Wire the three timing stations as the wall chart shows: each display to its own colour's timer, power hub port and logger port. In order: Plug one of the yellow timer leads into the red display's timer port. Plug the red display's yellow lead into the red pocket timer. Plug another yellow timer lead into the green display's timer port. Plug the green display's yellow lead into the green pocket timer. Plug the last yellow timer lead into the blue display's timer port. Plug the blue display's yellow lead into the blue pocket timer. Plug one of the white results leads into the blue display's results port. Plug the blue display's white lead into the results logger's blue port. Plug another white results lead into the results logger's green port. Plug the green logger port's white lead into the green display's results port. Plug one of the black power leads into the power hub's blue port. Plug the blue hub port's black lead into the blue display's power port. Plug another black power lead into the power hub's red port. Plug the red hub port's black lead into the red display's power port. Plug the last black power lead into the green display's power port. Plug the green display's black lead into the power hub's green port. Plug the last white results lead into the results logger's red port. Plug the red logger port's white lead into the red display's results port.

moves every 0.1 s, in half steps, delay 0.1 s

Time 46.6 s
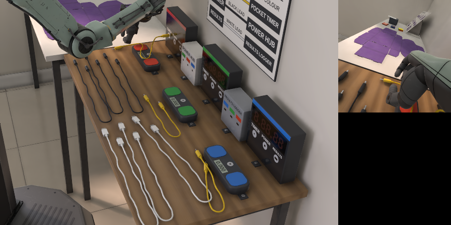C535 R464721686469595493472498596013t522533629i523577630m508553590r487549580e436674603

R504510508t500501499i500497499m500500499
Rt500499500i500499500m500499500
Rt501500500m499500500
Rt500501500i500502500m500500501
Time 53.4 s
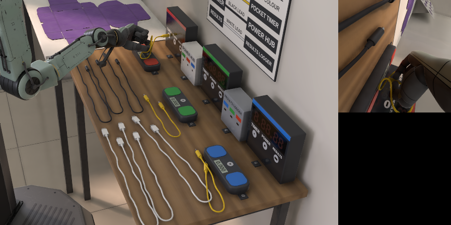C535 R492718669593536508492498600000t521543629i525566632m508554575r486552567e395696564

R503490499
R502490501i507472478
R500494500t505527483i506475481r500500499
Rt504523487i505478485m500501498r500501498
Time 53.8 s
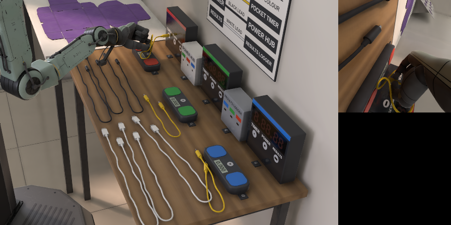C535 R492717669593536508492499600000t521544629i525566632m508554575r486552567e395696564

Rt503519489i504481488
Rt503516492i503485491r500500499
R501500503501500503500m500500501
R503502503504500506500r500500501
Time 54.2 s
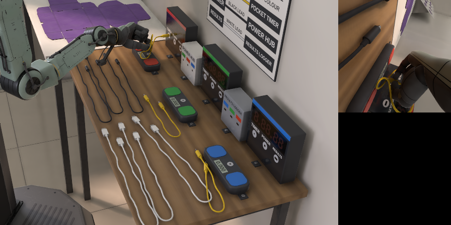C535 R492717669593536508492499600000t522543630i525566632m508555573r486553566e395696564

R503506503
R502508501501500503500
R500510500
R498512499
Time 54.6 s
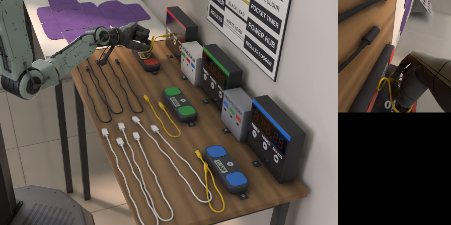C535 R493718670592539509492496600000t522543630i526566632m508555574r486553567e396696565

R498514499t503519489i503482488m500499501r500499501
Rt504521487i503479486
Rt505524485i504477483
Rt506526483i506475481
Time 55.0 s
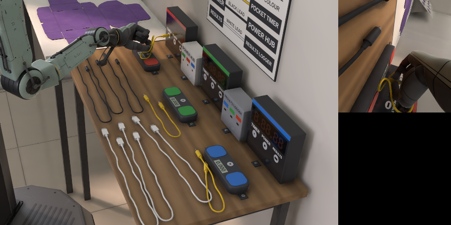C535 R493718670592538509492496600000t520544630i525566632m508554575r486552568e395696565

Rt507529481i506472479
R501508498t507530479i507471477
R500500500t507530480
R500490500
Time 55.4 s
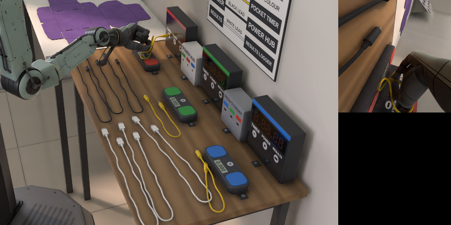C535 R493718670592539509492497600000t520544629i524566632m508554575r486552568e395696564

hold
R500494500t506527482i506474480r500500499
Rt505523486i505477484m500501498r500501498
Rt504519489i504481487r500501497
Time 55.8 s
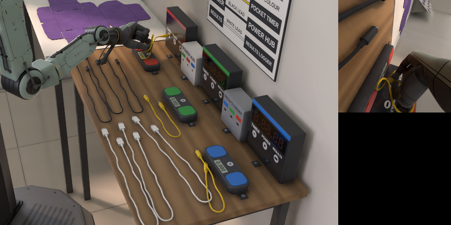C535 R493717670592539508492497600000t521544630i525566632m508554575r486552567e395696564

R500500500t503516492i503484490r500501499
R497502497m500500501
R493504495502500501500
R493506495t503516491r500500501
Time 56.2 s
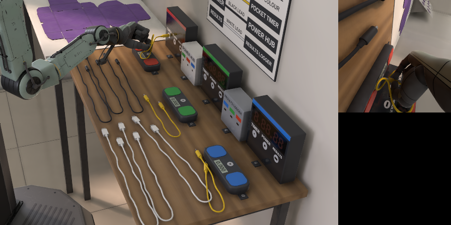C535 R492717670592539509492496600000t521544630i525566633m508555574r486553566e395696564

R497508497
R500512500
R500512500
R501510498t503519489i503481487m500500501r500499501
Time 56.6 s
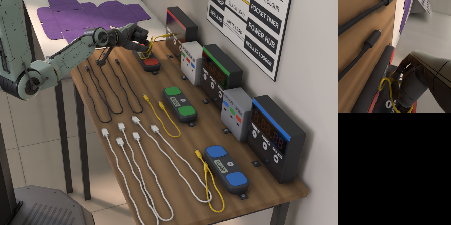C535 R492719669592539509492496600000t521544630i525566633m508555575r486553567e395696563

R499508497t504522487i504479485
Rt505524485i505476483
Rt505527483i505474481
Rt506530479i507471477
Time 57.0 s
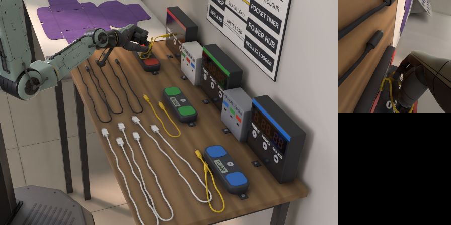C535 R492719669592539509492496600000t521544630i524566633m508555576r486552567e395696563

R498510499502500501500
R496516500504500501500
R496524499504500506500
R500524500504498508500
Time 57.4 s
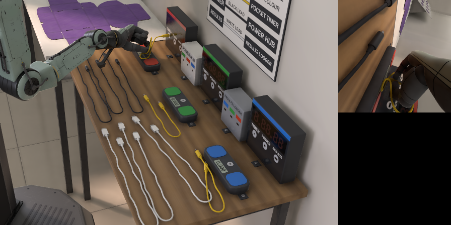C535 R491720669592539510492493599000t520544630i524566633m508555576r486552567e394696563

R501528498500498511500
R500528500500500513500
R502526501
hold
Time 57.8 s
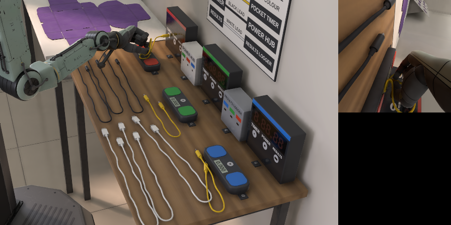C535 R491721669589544512492491599000t517545629i524566633m508555576r486552567e395696563

R500524500
hold
Rt510529481
R500518500496500499500t508521487i505479484m500499503r500499503
R498512499496500494500t506504497i501497494m500499507r500499506
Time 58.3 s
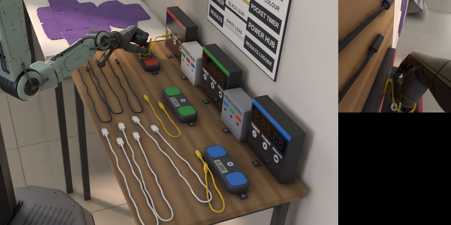C535 R491721669589544512491491599000t517545629i524566633m508554576r486551568e395696563

R496502500495502492500t505492499i499510497m500498511r501496509
R492492499495502492500t505490500i499512498m500499509r501497508
R485476499496500492500t504489501i499512500m500500506r500499506
R484470496497500497500t502492501i499504501
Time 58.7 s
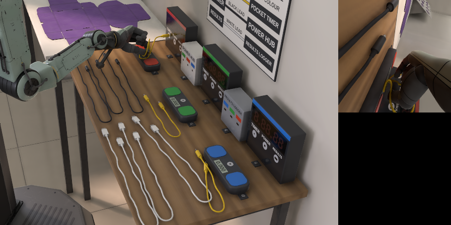C535 R489719669592539510492495600011t522535628i524578630m508552588r487548578e394696562

R492480499m500500502
R497494501
Rt500499500i500499500
Rt500501500
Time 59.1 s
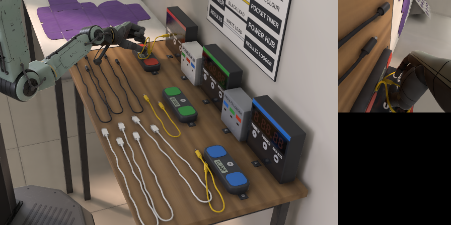C535 R488717669592539509492496600015t523531629i523578631m508552589r486548579e393696562

R503498499t499501500i500498500
R508498501t499505500
R514496503t499502499i500498499
R516496504498500499500t499501500i500499500
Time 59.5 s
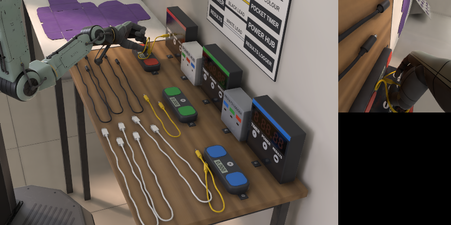C535 R490716669592539509492496600010t523535629i523576630m508552589r486548579e394696563

R516496504t500499500
R510498502t500503499i500497499m500500499r500500499
R504500500t500501500i500501500m499500500r500500501
Rt500501500i500498500r501500500
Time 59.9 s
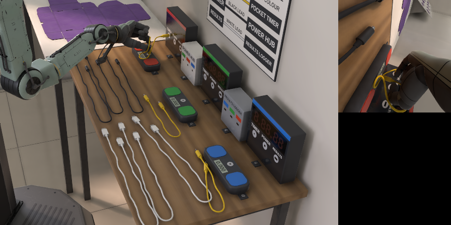C535 R492715670592539509492497600009t522536628i524575630m508552589r486548580e395696564

Rt500500501i500501501m500500501r500500501
Rt500501500i500499500
Rt500504500i501496500
Rt500505500i501495500
Ri501495500
Ri500495500
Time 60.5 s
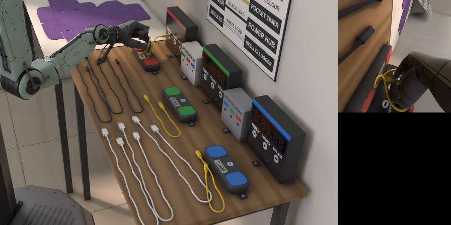C535 R492715670592539509492497600003t522540629i525571631m508552590r486548580e395696564

Rt500502500i500495500
Rt500503500i500495500
Rt500504500i501495500
Rt500504500
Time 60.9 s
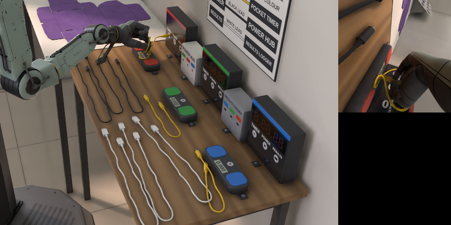C535 R492715670592539509492497600000t522543629i525565631m508552590r486548580e395696564

Rt500502499i500498499m500500499r500500499
Rt501506497i501494497m500500497r500500497
Rt501509495i502491495m500499496r500500496
R500502500t501510495i502491495m500500496
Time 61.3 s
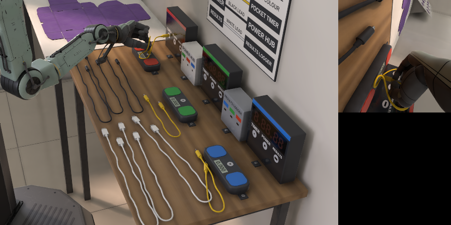C535 R492715670592539509492497600000t522544629i525564631m508552588r486549578e395696564

R500508500i501491495m500500496r500500497
R500514500m500500496r500500497
R500520500502500501500m500500496r500500497
R501524498504500501500m500500496r500501497
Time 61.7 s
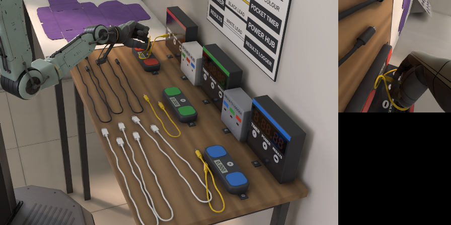C535 R492716670592538509492496600000t521545628i525563631m508552583r486549574e395696564

R501526496m500500496r500501497
R501524496
Rm500501497r500501497
R501524496497502501500
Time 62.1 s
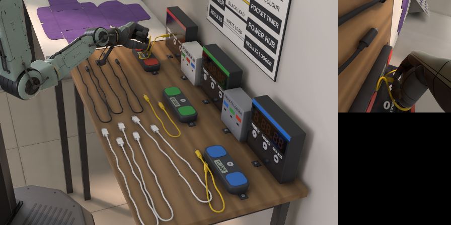C535 R492717670592538510492493599000t519545628i525563631m508552578r486550571e395696564

hold
Rm500501499r500501498
R501522496
R501516496t504504498i501496497m500500502r500500502
R501508496496500500500t504497500i500506499m500497505r500497507
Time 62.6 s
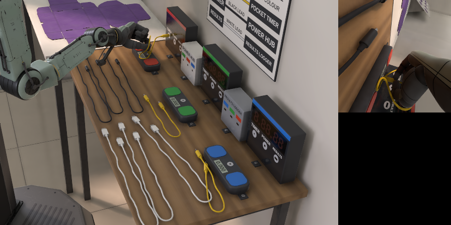C535 R492717670592538510492493599000t519545628i525564631m508554576r486551567e395696564

R501500496494500500500t504492501i499512500m500499513r500499509
R499490497494500500500t503491501i498512500r500499507
R500486500t502493501r500500506
Rt500497500i499502500
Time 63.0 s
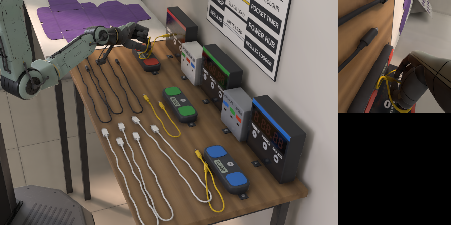C535 R492716670592539508492497600008t522537628i524576630m508552588r486549577e395696564

R502498501t500500501
Rt499501500i500499500
Rt500505500i501495500
hold
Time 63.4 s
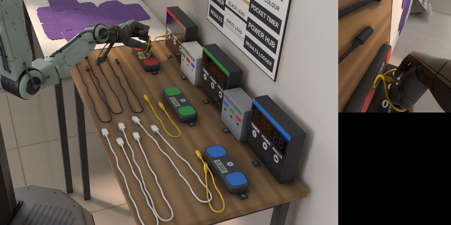C535 R492715670592539508492497600009t522536629i524576630m508553589r486549580e395696564

Ri500495500
Ri500495500
hold
Rt500502500i501495500
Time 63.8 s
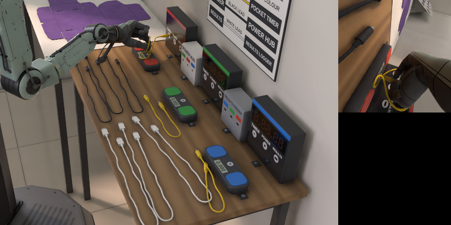C535 R492715670592539508492497600001t523541629i524569631m508553589r486549580e395696564

Rt500504500i501495500
Ri501495500
Rt499504500i500496500
Rt500501499i500498499
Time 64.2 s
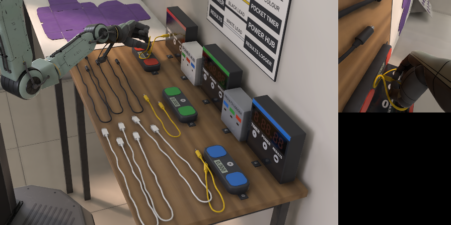C535 R492715670592539508492497600000t522543629i525564631m508553589r486549580e395696564

Rt501506497i501495497m500500498r500500498
Rt501509495i502491495m500499496r500500496
Rt501510495i502491495
R500502500m500500496r500500497
